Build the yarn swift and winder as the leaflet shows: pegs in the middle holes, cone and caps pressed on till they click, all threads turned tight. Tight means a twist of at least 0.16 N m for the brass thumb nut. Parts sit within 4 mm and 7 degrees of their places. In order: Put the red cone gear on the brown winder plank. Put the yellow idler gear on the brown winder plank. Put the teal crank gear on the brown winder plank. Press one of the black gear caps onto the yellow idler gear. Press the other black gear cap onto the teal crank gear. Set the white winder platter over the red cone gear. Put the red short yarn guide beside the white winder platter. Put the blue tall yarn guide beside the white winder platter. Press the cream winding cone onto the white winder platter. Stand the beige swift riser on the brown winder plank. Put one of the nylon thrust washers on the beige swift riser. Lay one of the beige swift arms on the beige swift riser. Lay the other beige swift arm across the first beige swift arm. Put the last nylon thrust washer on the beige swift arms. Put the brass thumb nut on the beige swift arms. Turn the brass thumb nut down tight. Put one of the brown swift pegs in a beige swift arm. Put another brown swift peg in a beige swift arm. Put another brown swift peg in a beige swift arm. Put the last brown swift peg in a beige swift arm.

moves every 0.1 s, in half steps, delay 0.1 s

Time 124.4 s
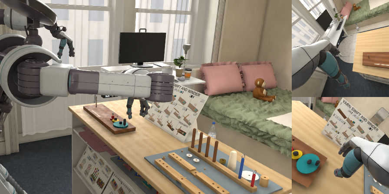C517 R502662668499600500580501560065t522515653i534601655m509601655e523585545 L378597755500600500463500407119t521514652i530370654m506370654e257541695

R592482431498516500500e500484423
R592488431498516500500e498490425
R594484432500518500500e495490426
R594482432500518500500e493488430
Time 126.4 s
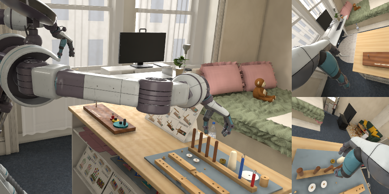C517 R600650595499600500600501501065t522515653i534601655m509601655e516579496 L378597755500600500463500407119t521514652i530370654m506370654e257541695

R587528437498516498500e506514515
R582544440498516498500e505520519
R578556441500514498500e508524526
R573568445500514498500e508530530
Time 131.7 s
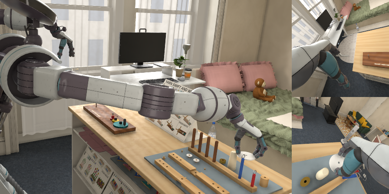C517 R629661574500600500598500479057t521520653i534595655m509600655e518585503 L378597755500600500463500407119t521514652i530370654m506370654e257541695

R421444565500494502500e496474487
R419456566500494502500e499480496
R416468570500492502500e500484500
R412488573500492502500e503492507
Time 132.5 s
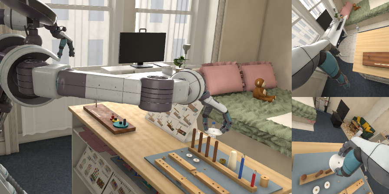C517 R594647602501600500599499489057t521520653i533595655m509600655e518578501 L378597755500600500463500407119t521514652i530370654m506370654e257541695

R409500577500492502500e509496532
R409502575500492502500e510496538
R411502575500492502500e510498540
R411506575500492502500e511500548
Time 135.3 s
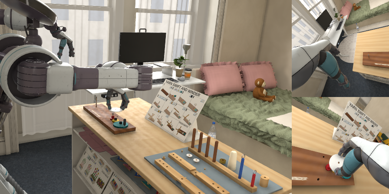C517 R466665706499600500596501527057t521520653i533595655m509600655e502590603 L378597755500600500463500407119t521514652i530370654m506370654e257541696

R486516510
R495516505
R500514502
R500510500
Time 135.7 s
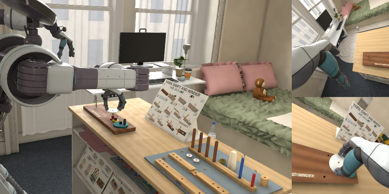C517 R462668709499600499596501528057t521520653i533595655m509600655e499592607 L378597755500600500463500407119t521514652i530370654m506370654e257541695

hold
R500500500
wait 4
R500502500502500500500
R502506498506500503500
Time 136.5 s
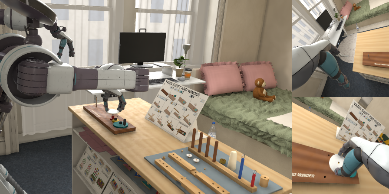C517 R462669709499600500596501528057t521520653i533595655m509600655e499593607 L378597755500600500463500407119t521514652i530370654m506370654e257541695

R504510499508500503500
R502510498
R500508500
R500508500
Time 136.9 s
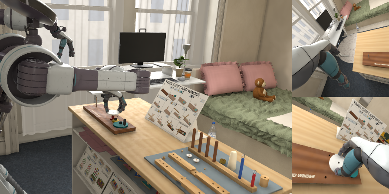C517 R463671709497600503596501528057t521520653i533595655m509600655e500595605 L378597755500600500463500407119t521514652i530370654m506370654e257541695

R500512500
R500512500
R500510500
R500510500e499498504
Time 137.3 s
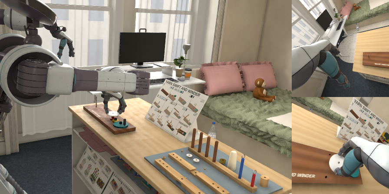C517 R463673709498600503596501528057t521520653i533595655m510600655e500597605 L378597755500600500463500407119t521514652i530370654m506370654e257541695

R500512500
R500512500
R500508500
R500500500
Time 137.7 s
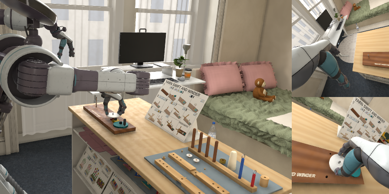C517 R463675709498600503596501528057t521519653i533595655m509600655e500597605 L378597755500600500463500407119t521514652i530370654m506370654e257541695

hold
hold
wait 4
Rt501506499i500498499
Rt500502500i500501500m499497500
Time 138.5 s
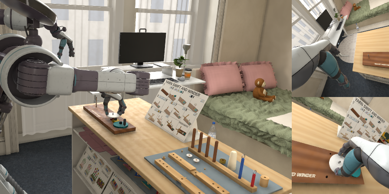C517 R463675709498600503596501528057t521519653i533594655m509600654e500597605 L378597755500600500463500407119t521514652i530370654m506370654e257541695

Rt500499500i500503500m500498500
Rt500498500i500504500m500499500
Rm500499500
hold
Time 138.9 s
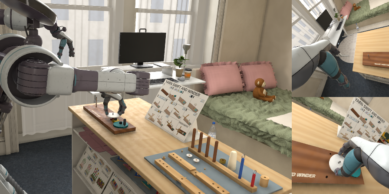C517 R463675709498600503596501528059t521519653i533597655m509599655e500597605 L378597755500600500463500407119t521514652i530370654m506370654e257541695

Ri500501500
R500498500t500497500i500502500m500501500
R500494498t500501500i500499500m500499500
R505484495t500506500i500495500
R512476488t500510500i500491500m500499500
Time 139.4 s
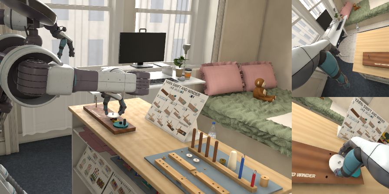C517 R463675709498600503596501528062t521516653i534599654m509599655e500597605 L378597755500600500463500407119t521514652i530370654m506370654e257541695

R531470468500502500500t500511500i500490500
R551470447t500511500i500489500e537476445
R567472432500504500500t500510500i500489500e546474426
R575476423498504500500t500509500i500494500e548476414
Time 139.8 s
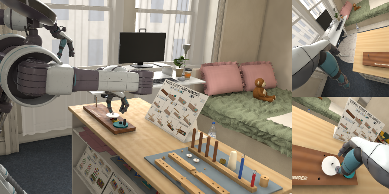C517 R469669703498600504596501527044t521528653i534588654m509598655e505594598 L377598756500600500463500407119t521514652i530370654m506370654e257541695

R580480417498506502500t500501499i500500499m500495499e547480406
R580480417t500498500i500499500m500499500e541480403
R580484417498506500500t500501500i500496500m500496500e537482403
R580484417498506500500i500497500m500495500e532482402
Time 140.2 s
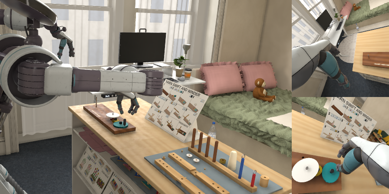C517 R485664686498600503597501524035t521534653i534582654m509596654e515589578 L378597755500600500463500407119t521514652i530370654m506370654e257541695

R580488417498506500500i500497500m500491500e528484397
R582488418t500502500m500490500e522484396
R580490415498504500500m500489500e516484397
R580488415498506500500m500500499e512484399
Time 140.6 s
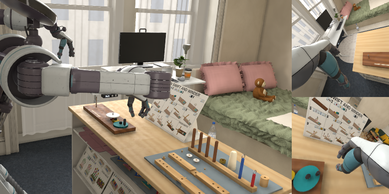C517 R502661669498600503598501520026t522536653i534578654m509587655e521586557 L378597755500600500463500407119t521514652i530370654m506370654e257541695

R580488417498506500500t500505499i500498500m500501499e508486400
R580492417498506502500t500501500i500501500m500497500e503490401
R582488418500506500500i500501500m500497501e497488400
R582488416m500496500e493488404
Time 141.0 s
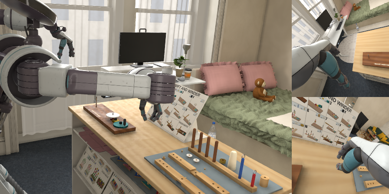C517 R519659651498600502599501517021t522540653i534577654m509584654e523583535 L378597755500600500463500407119t521514652i530370654m506370654e257541695

R580488417500504500500m500501500e490490407
R580490417498506500500t500504499i500498499m500499499e488492411
R582486418498506500500t500499500i500499500m500498500e485490417
R580488417500506500500t500501500m500499500e481492416
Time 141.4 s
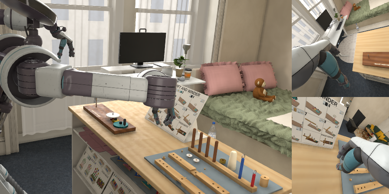C517 R537657634498600502599501513020t521539653i534578654m509582654e521581515 L378597755500600500463500407119t521514652i530370654m506370654e257541695

R580490415t500504499i500499500m500499500e478496420
R580486415500504498500t500498500i500501500m500498500e477494428
R580490415498506500500e478496434
R580488417498506500500e477496438
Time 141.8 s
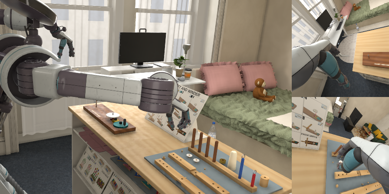C517 R554654616499600502600501510016t522541652i534577654m509580654e517579499 L378597755500600500463500407119t521514652i530370654m506370654e257541695

R580488417500504500500e476496444
R580486417500504498500e474496443
R580488415500506498500e477498452
R580490415500506500500e479500456
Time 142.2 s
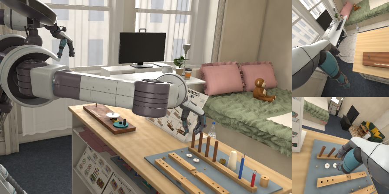C517 R571652599499600501600501506020t521538653i534578654m509578654e512578486 L378597755500600500463500407119t521514652i530370654m506370654e257541695

R582488418500506500500e480500460
R582484418498506498500e483498469
R580490417498504498500e486498475
R580490417500504498500e486498475
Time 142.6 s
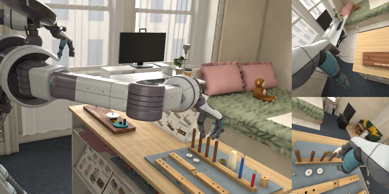C517 R588649581499600501600501502020t521537653i534578654m509578654e508578478 L378597755500600500463500407119t521514652i530370654m506370654e257541695

R580490417500506498500e491502482
R580488415500506498500e490502484
R580494417500506498500e497502493
R577502419e497500495
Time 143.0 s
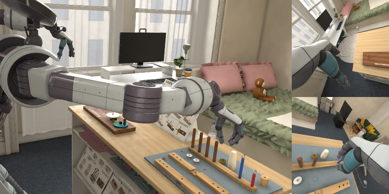C517 R605647564499600501600501499020t521537653i534578654m509578654e506578474 L378597755500600500463500407119t521514652i530370654m506370654e257541695

R573524422498504500500
R572530426498506498500
R561550437
R548552451
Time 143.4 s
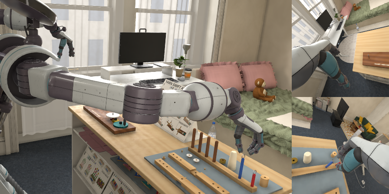C517 R621650547499600501600501495020t521537653i534578654m509578654e507579475 L378597755500600500463500407119t521514652i530370654m506370654e257541695

R531542468500502498500
R514528486
R502514498
R498508502
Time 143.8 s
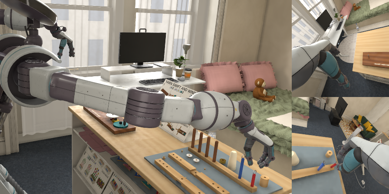C517 R629659540499600501600501494020t521537653i534578654m509578654e508583478 L378597755500600500463500407119t521514652i530370654m506370654e257541695

hold
hold
hold
R500502500
R500508500e502494502
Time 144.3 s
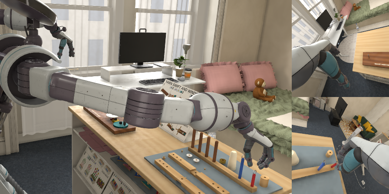C517 R629660540500600501600500494020t521537653i534578654m509578654e508583478 L378597755500600500463500407119t521514652i530370654m506370654e257541695

R500520500
R500532500498500500500
R500548500
R500556498
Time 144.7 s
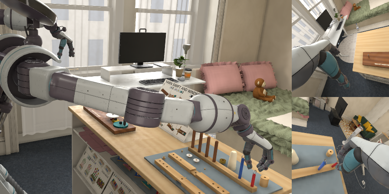C517 R629663540500600500600500494020t521537653i534578654m509578654e508583479 L378597755500600500463500407119t521514652i530370654m506370654e257541695

R500550498
R500536498
R500520500
hold
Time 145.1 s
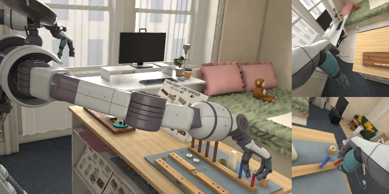C517 R629673539500600499600500494020t521537653i534578654m509578654e509587480 L378597755500600500463500407119t521514652i530370654m506370654e257541695

R500502502
Rt500501500i500499500m500499500
Rt500504500i500496500m500496500
hold
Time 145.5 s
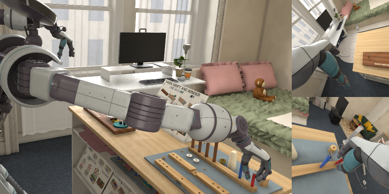C517 R629675540500600500600500494019t521538653i534578654m509578654e509588481 L378597755500600500463500407119t521514652i530370654m506370654e257541695

Rt500504500i500496500m500496500
Rt500503500i500496500m500496500
Rt500503500i500496500m500496500
Rt500503500i500496500m500496500
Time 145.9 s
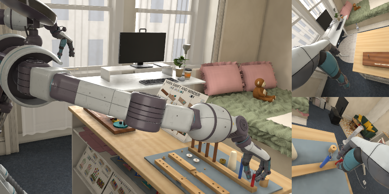C517 R629675539500600500600500494009t522543653i534573654m509572654e509588481 L378597755500600500463500407119t521514652i530370654m506370654e257541695

Rt500503500i500495500m500496500
Rt500503500i500495500m500496500
Rt500499500i500495500m500501500
Rt500502499i500500499m500499499
